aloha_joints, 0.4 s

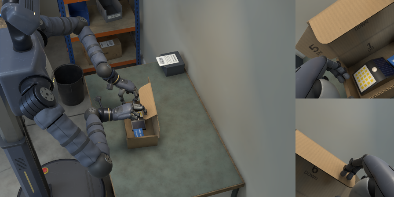R joints 40 37 -96 120 -47 -95 100, 472 -108 181, 73 -7 -68, 67 -9 74, 42, tips 15 20 123, 23 76 125, 5 76 124, -10 40 61, -22 40 56. L joints 53 39 -91 115 16 -66 87, 457 69 95, 0 -14 -99, -99 11 -2, 36, tips 15 -22 124, 24 -73 126, 7 -72 125, -10 -40 66, -22 -39 60. Torso joints 808. Base. Camera 220 -1229 1543, 17 66 -74, 97 -25 0
[0.925, 0.681, -1.590, 2.011, 0.275, -1.160, 1.518, 0.37, 0.015, -0.022, 0.124, 0.024, -0.073, 0.126, 0.007, -0.072, 0.125, -0.010, -0.040, 0.066, -0.022, -0.039, 0.060, 0.700, 0.642, -1.673, 2.102, -0.816, -1.659, 1.742, 0.43, 0.015, 0.020, 0.123, 0.023, 0.076, 0.125, 0.005, 0.076, 0.124, -0.010, 0.040, 0.061, -0.022, 0.040, 0.056, 0.808, 0.000, 0.000, 0.000]

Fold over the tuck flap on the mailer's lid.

[0.942, 0.704, -1.585, 2.022, 0.320, -1.151, 1.498, 0.42, 0.015, -0.021, 0.124, 0.024, -0.073, 0.126, 0.006, -0.080, 0.129, -0.010, -0.040, 0.066, -0.021, -0.039, 0.060, 0.708, 0.911, -1.604, 2.386, -0.594, -1.542, 1.865, 0.39, 0.015, 0.021, 0.124, 0.024, 0.073, 0.126, 0.006, 0.074, 0.125, -0.010, 0.040, 0.065, -0.021, 0.039, 0.059, 0.809, 0.000, 0.000, -0.001]
